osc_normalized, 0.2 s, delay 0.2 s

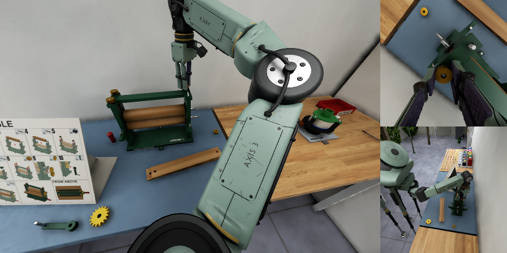R 752 -90 272, 0 0 -100, -70 72 0, 25. Base. Camera 238 -15 514, 72 -13 -68, -18 -98 0

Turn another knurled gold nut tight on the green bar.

[0.000, 0.000, 0.000, 0.001, 0.001, -0.014, 0.40, 0.000, 0.000, 0.000]
